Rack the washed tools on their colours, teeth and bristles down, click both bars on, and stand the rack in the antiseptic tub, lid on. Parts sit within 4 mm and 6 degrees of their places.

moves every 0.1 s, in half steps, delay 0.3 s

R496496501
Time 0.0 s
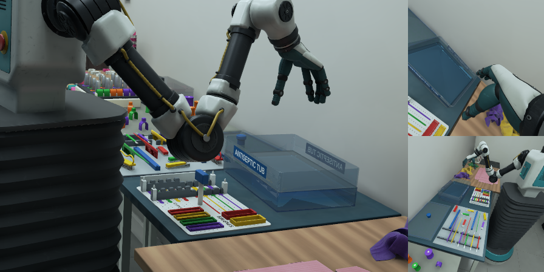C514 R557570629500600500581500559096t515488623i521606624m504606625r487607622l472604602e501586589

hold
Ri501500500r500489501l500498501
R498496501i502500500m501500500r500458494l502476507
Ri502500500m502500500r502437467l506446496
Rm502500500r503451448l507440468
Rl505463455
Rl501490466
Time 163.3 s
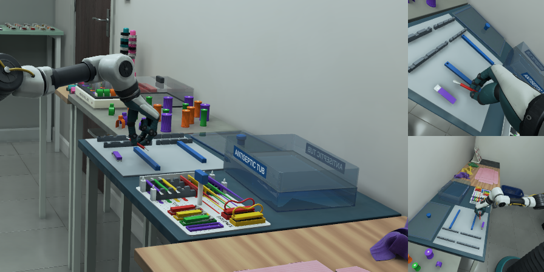C514 R465620700486599496586514550003t515538625i524555626m506556625r490542558l479541553e383571645

R561496386497500503500
R558498386496504501500
R554500387
R547504398496506498500
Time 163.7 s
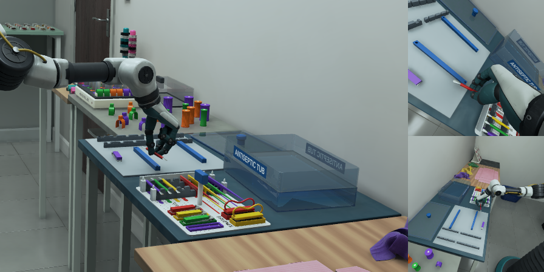C514 R480619674483598494585518550003t515538625i524555626m506556625r490542558l479541553e395557631

R538508408497508497500
R526512429497508497500
R518512443497506497500
R509514467497504497500
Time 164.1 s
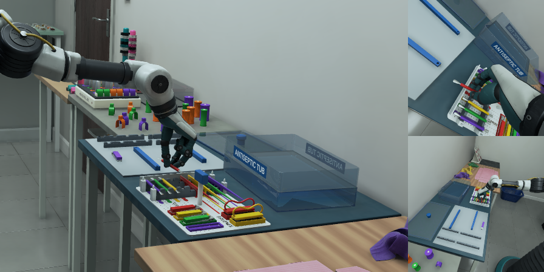C514 R489621655483598493586518547003t515538625i524555626m506556625r490542558l479541553e399552629

R503512485
R497508497
hold
hold
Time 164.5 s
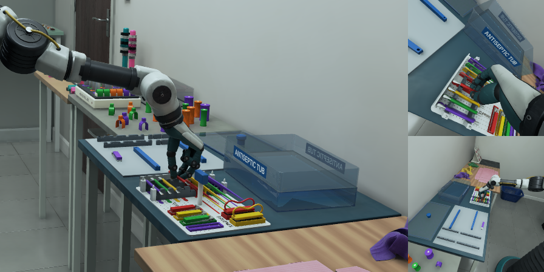C514 R493624645484598493588517544003t515538625i524555626m506556625r490542558l479541553e403549633

R496494501
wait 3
R494492502
hold
Rt502508497l500500499
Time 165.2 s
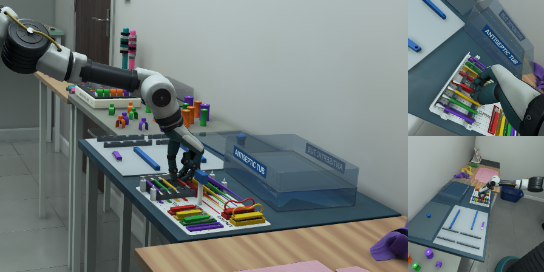C514 R493625644484598492588517544003t515538625i524555626m506556625r490542558l479541553e403550633

hold
hold
R494498499500504500500
R494502499501508502500
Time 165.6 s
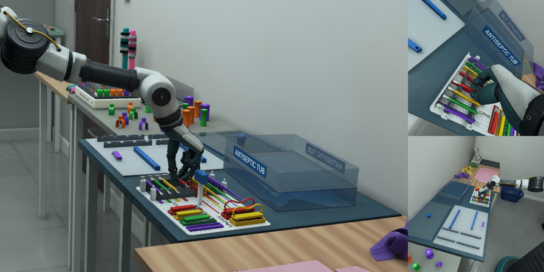C514 R493625645484598492588517544003t515538625i524555626m506556625r490542558l479541552e403550633

R494506499503510500500
R496506501503510500500
R494506499
R496502501
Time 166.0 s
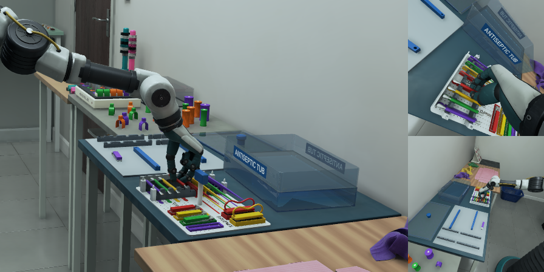C514 R493626644484598494590517540003t515537624i524555626m506556625r490542558l478541552e403550633

R496498501
R496498501
hold
hold
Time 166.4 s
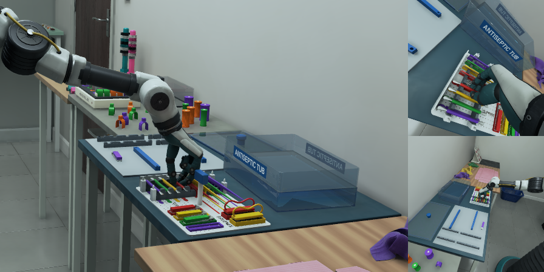C514 R493627644483598495591517538003t515538624i524555626m506556625r490542558l478541552e403550635

hold
hold
hold
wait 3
R493496498t501504499i500498499m500498499
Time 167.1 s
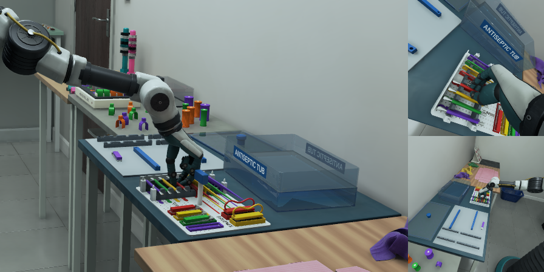C514 R493628644483598495591517538003t515538624i524555626m506556625r490542558l478541552e403550635

R492498499t500499500i500499500m500499500
Rt500498500i500502500m500502500
R494496499t500496500i500503500m500503500
R494486499
R493478501i500501500
R490468503500504497500
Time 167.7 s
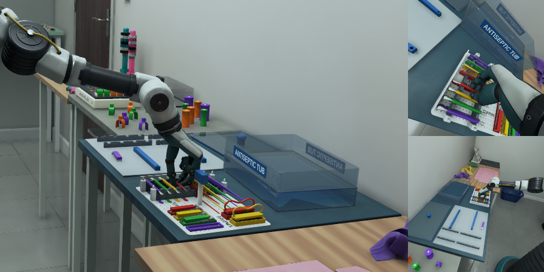C514 R493628644483598495591517538006t515537624i524557626m507558626r490542558l478541552e403551635

R484466508501506494500i499502500r500500502l500499502
R471466522504508489500i499501499l500499504
R459472535506510485500r500497504l500499503
R451480544507506484500r500497504
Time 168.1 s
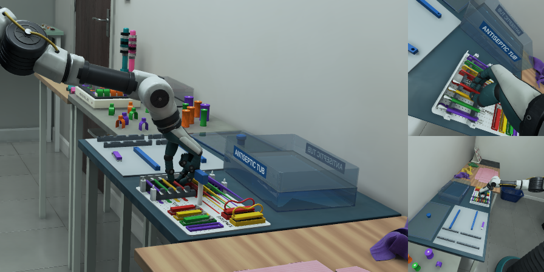C514 R492625644484599495591517537010t515534624i524559626m507560626r490542558l478541552e401550630

R451484544506502485500l500500502
R460490536504498486500r500500502
R471492527502498490500
R484496516r500501502l501500502
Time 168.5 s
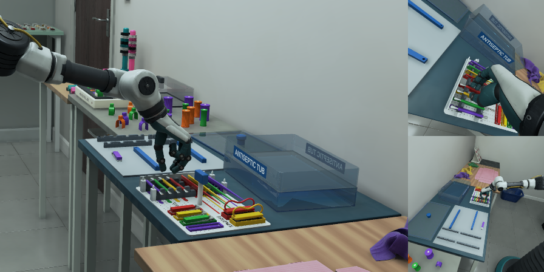C514 R485620651494600499594506532011t515534624i523560625m507560626r490539562l478540555e392548612

R492496506
hold
Rr500501501l500499501
hold
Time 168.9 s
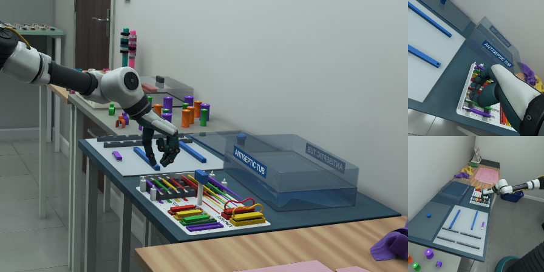C514 R480619656500600500594500533011t515534624i523560625m507560626r490540565l479540558e389547609

hold
hold
R501498502
R503498503
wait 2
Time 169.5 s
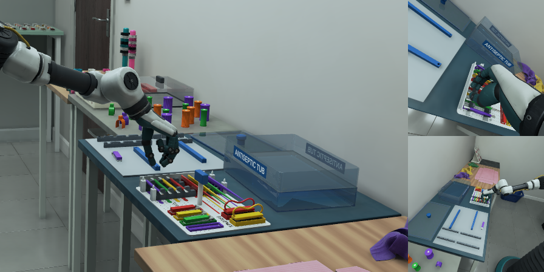C514 R480619656500600500594500533011t515534624i523560625m507560626r490541566l479539559e390547609

hold
B500498502
B500490509
B500480519
B500471529
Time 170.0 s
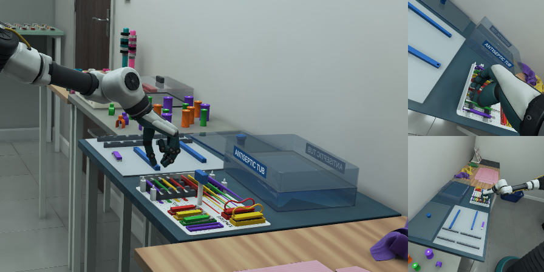C514 R481619656500600500594500533011t515534624i523560625m507560626r490541566l479539559e390548610

B500464535
B501461538
B501461537
B501466533
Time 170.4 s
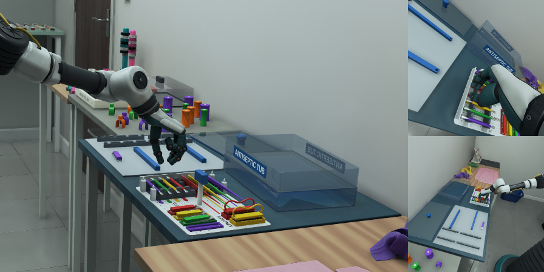C514 R489619661500600500592500539011t515534624i523560625m507560626r490541566l479539559e403548610

B500474526
B500485516
hold
hold
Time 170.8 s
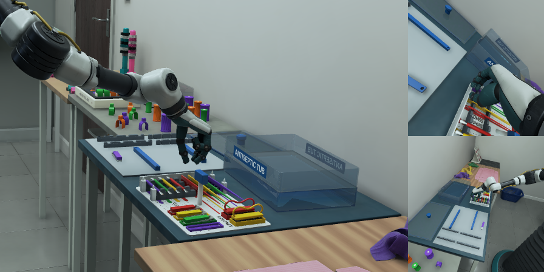C514 R503620670499600500588501548011t515534624i523560625m507560626r490541566l479539559e421548611

hold
hold
hold
hold
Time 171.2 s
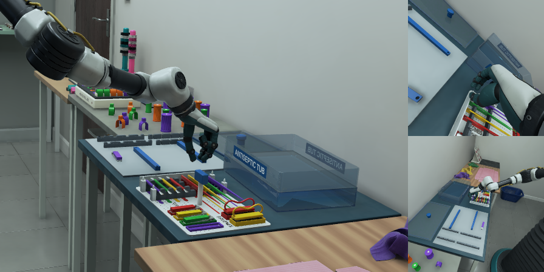C514 R504619673500600500587500550011t515534624i523560625m507560626r490541566l479539559e423548611

hold
hold
hold
R486494509t500495500i500506500m500506500
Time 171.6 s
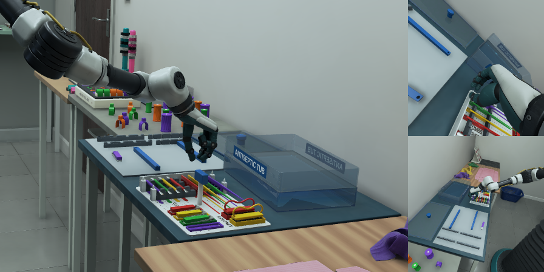C514 R505619673500600500587500550011t515534624i523560625m507560626r490541566l479539559e423548611

R474494516500502500500
R453494529500504500500
R435494541500506500500t500498500
R413496558500508500500
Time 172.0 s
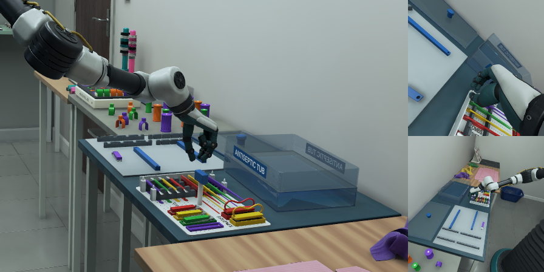C514 R504619673500600500587500550013t515533624i523561625m507561625r490541566l479539559e423548611

R397500568500510500500
R388502572500510500500
R390504574500510500500
R390508574500510500500
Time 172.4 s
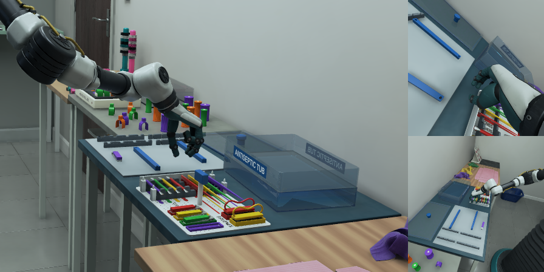C514 R490619682500600500589500546022t515529624i523566625m507566626r490541566l479539559e416555610

R393512571500510500500
R403514565500508500500
R415514558500506500500
R432512546500506500500
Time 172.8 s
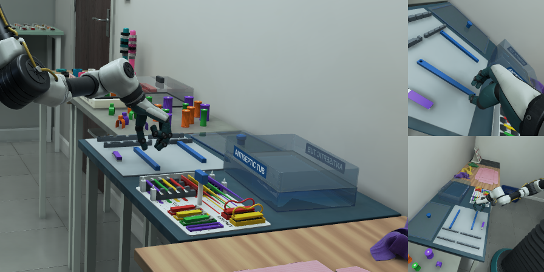C514 R468620697500600500592500539022t515528624i523566625m507566626r490541566l479539559e397574622

R444512536
R461510525500504500500
R474508516
hold
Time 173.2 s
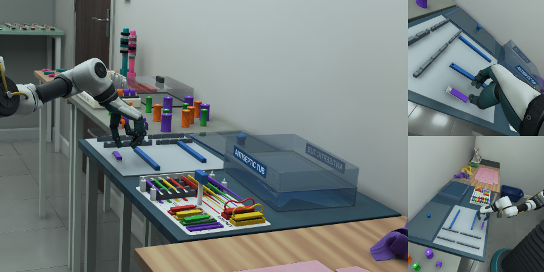C514 R452623707501600500594499534022t515528624i523566625m507566626r490541566l479539559e380582635

hold
hold
R498498501
hold
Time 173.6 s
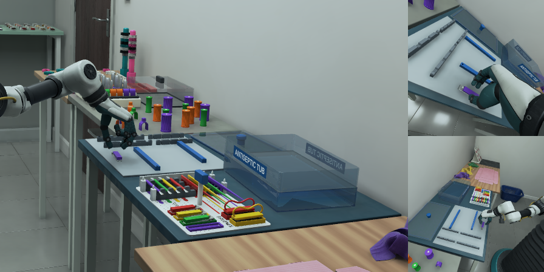C514 R448625710501600500594499533022t515528624i523566625m507566626r490541566l479539559e375583638

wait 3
R498496501
hold
R498500501
R498506501498500501500
R498512501
R498516501
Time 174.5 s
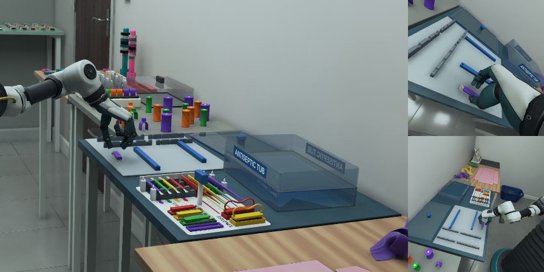C514 R448625710501600500594499533022t515528624i523566625m507566626r490541566l479539559e376583638

R498516501500500503500
R498514501
R500510503500500500500
R498506501
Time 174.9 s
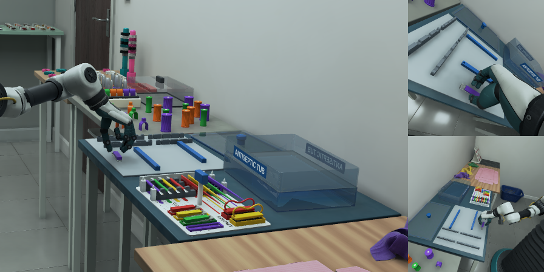C514 R448628710499600500594501533022t515528624i523566625m507566626r490541566l479539559e375583639

hold
hold
R498498501
hold
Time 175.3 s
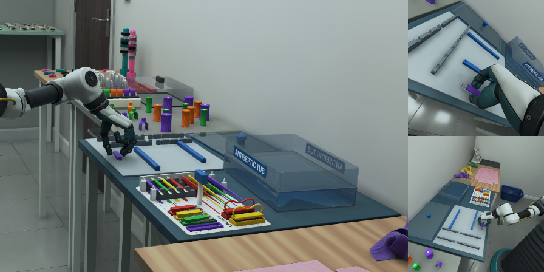C514 R448630710499600500594501533022t515528624i523566625m507566626r490541566l479539559e375583639

R500500503
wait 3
R499498498t500505500i500496500m500494500
R499500498
Ri500496500m500494499
Rt500503500i500496500
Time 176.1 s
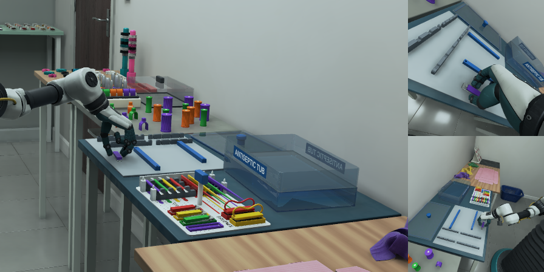C514 R448630710499600500594501533022t515529624i523565625m507565626r490541566l479539559e375583639

Rt500504499i500499500m500497499
R498496501t501512496i499496498m499494497r500500497l500501498
R500486497t502519493i499493497m499491496l501500497
R504474492499502498500t501516494r500500497l501501497
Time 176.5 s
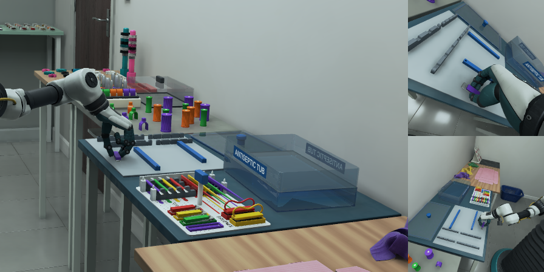C514 R448630710499600500594501533012t515533624i523561625m507560625r490541566l479539559e375583639

R514468467496506495500t501516494i499492497m499491496r499500497l501501498
R528468440493510495500t501517494i499491497m499490496l500500498
R544472409492518494500r500500497l500500498
R554472390493528495500m500491496l500500498
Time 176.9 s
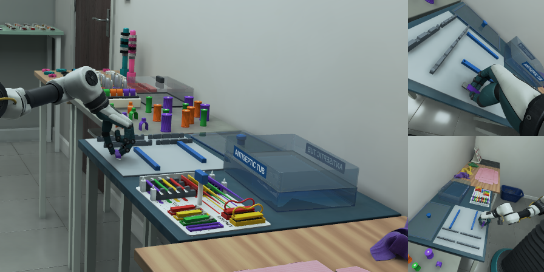C514 R449628709500600499595500532009t516536623i523560625m506559625r491541563l479540556e377583637

R560476379493536495500t501516494i499492498r500501497l500501498
R562480381495542497500
R562484381495546497500t500514495i499493498m500492497r500501498l500501498
R562486381495550497500i499494498m500493497r500501498
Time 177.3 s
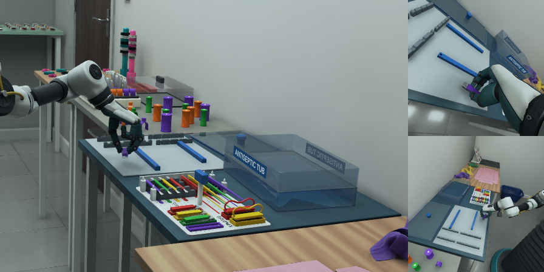C514 R458622690503600494598498518009t516535624i524560625m506558625r490540559l479540554e389575618

R562490381496552498500t500512496
R565492381499554498500t500511496i499495498m499493497r499501499l500501499
R565494378499556498500
R566494380499554498500m499494497r500501499
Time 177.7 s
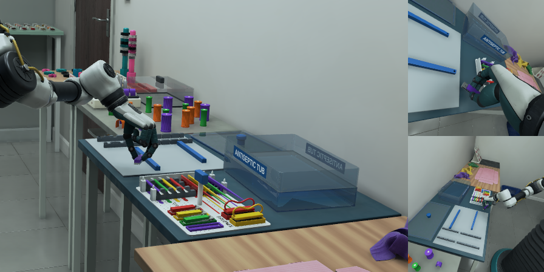C514 R470620665502600491599496487009t515535624i524560625m507559625r490542557l478541552e406557602

R565496378500554500500
R565498378500554500500t501513496m500493497
R563500379502554499500t501514495i499494498
R563502379503550497500t501515495i499493498m500492497
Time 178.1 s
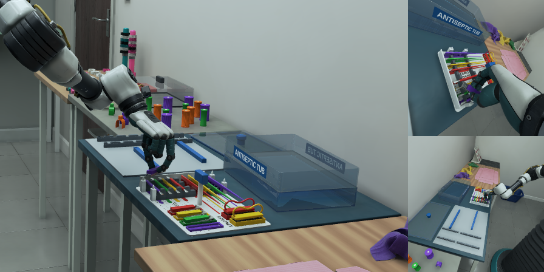C514 R483620640499600490587496451009t515535624i524560625m506559625r490543556l478542551e422533597

R562504378505546496500
R560506379505542496500
R552512391505534496500i499494498
R541514409505526496500t501513496
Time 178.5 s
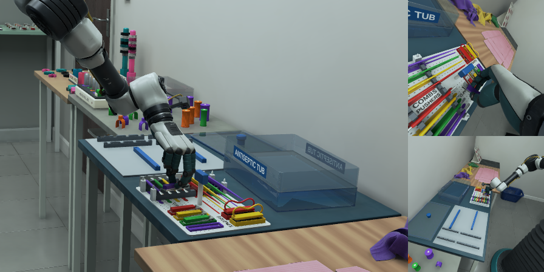C514 R497621616497600493565497424009t515535624i524559625m507559625r490543556l478542551e427526599

R527516433505516496500i499495498m499493497
R517516455502508496500t501512496
R508514475502502496500
R501512489
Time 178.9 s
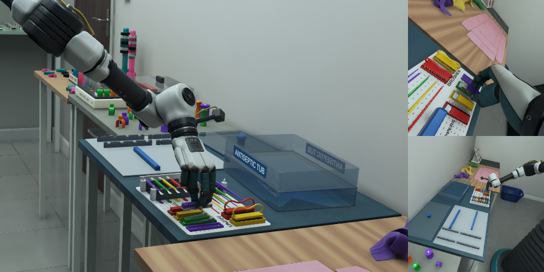C514 R507624595498600498546499411009t515535624i524559625m507559625r490543556l478542551e425538604

R499504498
hold
hold
hold
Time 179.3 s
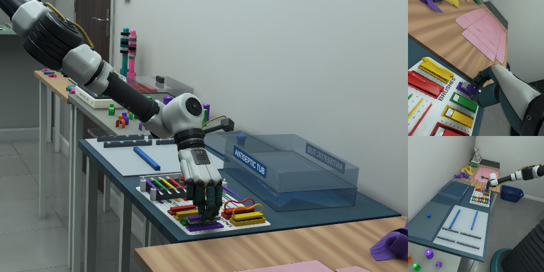C514 R509628590499600500544500410009t515535624i524560625m506559625r490543556l478542551e424543607

hold
hold
R493492504
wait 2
R497492503
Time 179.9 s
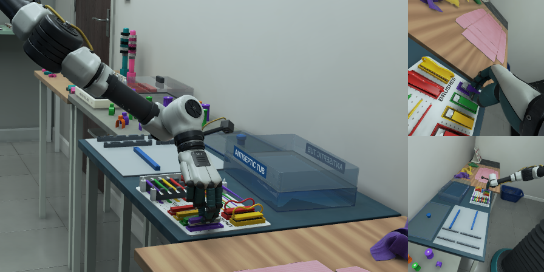C514 R510628590500600500544500410009t515535624i524560625m506559625r490543556l478542551e424543607

hold
hold
R498496504500496500500
R500500503500492500500
R500504503498490501500
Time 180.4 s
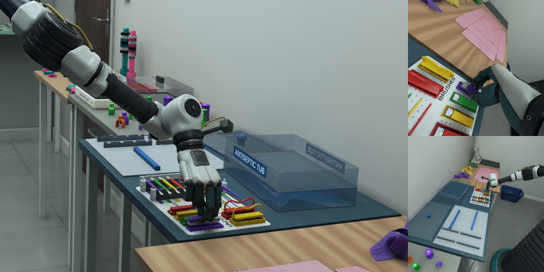C514 R509628590500600500544500410009t515535624i524560625m506559625r490543556l478542551e424543607

R500504503498490501500
R497502503
R497500503
hold
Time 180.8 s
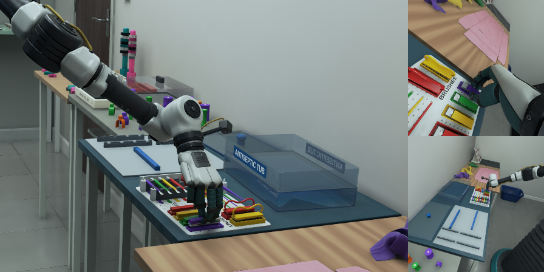C514 R510629590499600499548500412009t515535624i524560625m506559625r490543556l478542551e423544607

R497496503
hold
hold
hold
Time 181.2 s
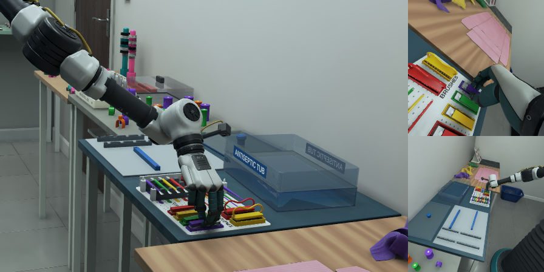C514 R510630590499600499550500414009t515535624i524560625m506559625r490543556l478542551e423545608

R494496502t500506498i499497499m500496498
R494498502t500499500i500499500m500499500
Rt500498500i500502500m500502500
R497492503i500503500m500503500
R497484503i500502500
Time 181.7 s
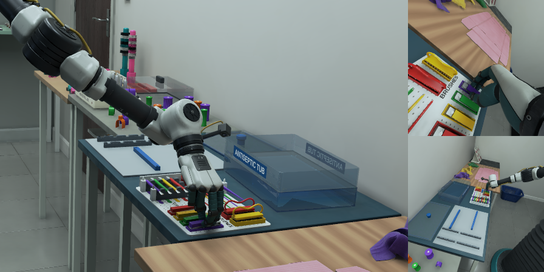C514 R510630590499600499550500413010t515534624i523560625m506559625r490543556l478542551e423546609

R495476504500498500500
R487468519498498501500t500499500m500502500r500499502l500499501
R477462540498496504500r500498506l501498505
R461462575497492505500t500498501r500499504l500498504
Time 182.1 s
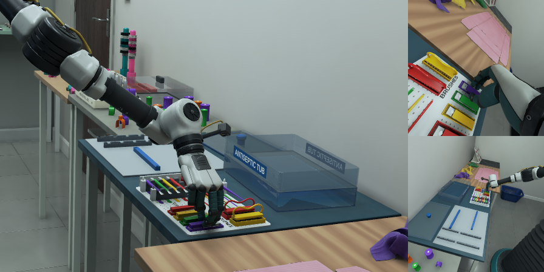C514 R510629590499600499550500414014t515532624i523562625m506561625r490543556l478542551e423544607

R447466599497484505500i500501501r500499507l501498505
R438474617497478505500l501499504
R438478622498474507500r500499504l501500504
R442484624499468506500r500500502l500500502
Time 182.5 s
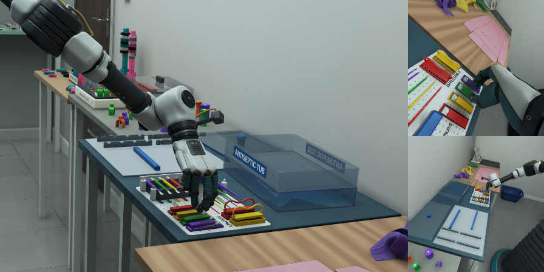C514 R503623602497600497555499417017t515531624i524563625m506563625r490541561l478540556e426530600

R446486623500464503500
R448492625500460503500
R451494625500458503500
R453496625500456500500
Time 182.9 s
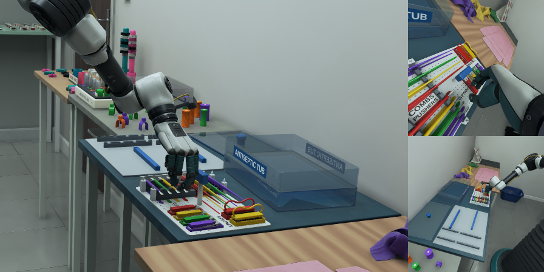C514 R492621626495600494571500430018t515530625i524563626m506563625r490540566l479539559e428526599

R455498627500454500500
R456502628500450500500
R459504628503448500500
R463504627503446500500
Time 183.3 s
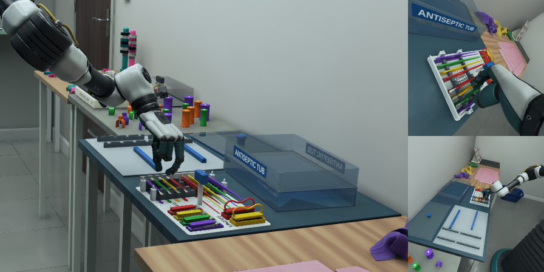C514 R484620647496600493587500451018t515530625i524563626m506563625r490540566l479539559e419542601

R465504626504446499500
R466506628504444499500
R466508625504444499500
R473506614506448501500
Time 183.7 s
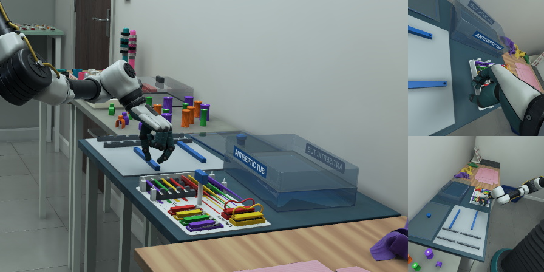C514 R476621676498600493599501489018t515530625i524563626m506563625r490540566l479539559e404567616

R478506599506456501500
R485504578506464501500
R487506563506472501500
R492504543506480501500
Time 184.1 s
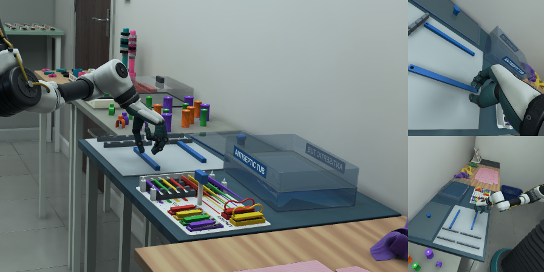C514 R470623699500600496597501524018t515530625i524563626m506563625r490540566l479539559e397576631

R493506526506488501500
R496502514
hold
hold
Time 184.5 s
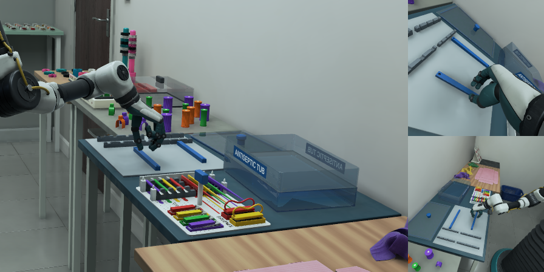C514 R469624709500600499592500538018t515530625i524563626m506563625r490540566l479539559e395578637

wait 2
R499498498
R500500497
R500500497
hold
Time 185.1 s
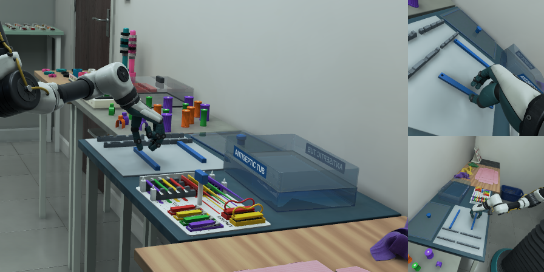C514 R469625709500600500592500539018t515530625i524563626m506563625r490540566l479539559e395578637

hold
R500502500t500499500i500501500m500502500
R500508500t500498500i500502500
R498516501
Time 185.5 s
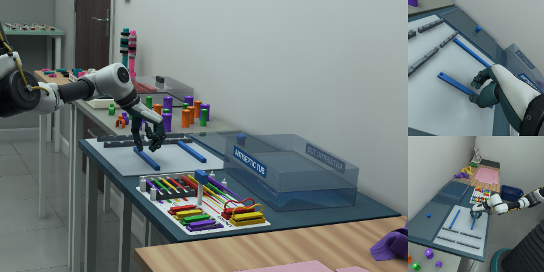C514 R469625709500600500592500539018t515530625i524563626m506563625r490540566l479539559e395578637

R497518503
R498518501
R498512501
R498506501
